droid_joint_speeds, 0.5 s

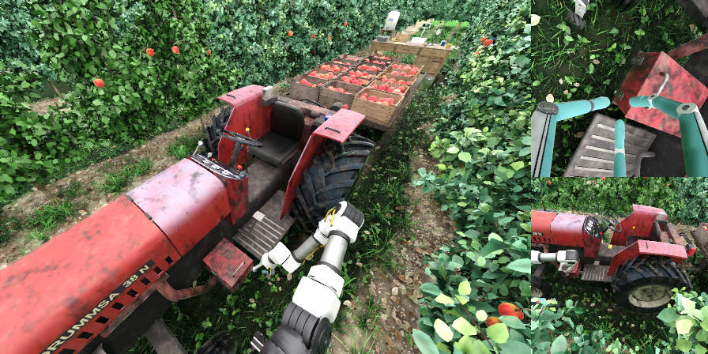R joints -26 99 -35 128 14 -25 87, 357 -391 699, 32 14 -94, 95 -1 33, 33, tips 0 -23 200, 20 12 200, -20 12 200. Torso joints 333. Base. Head -52 44. Camera 69 -76 1862, 44 -56 -70, -79 -62 0

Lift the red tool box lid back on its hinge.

[0.47, -0.78, 0.22, -0.02, 0.81, -0.95, -1.11, 0.81, 0.000, 0.000, 0.000, 0.000, 0.000, 0.000, 0.000, 0.000, 0.000, 0.003, 0.000, 0.000, -0.002, 0.00, 0.00]
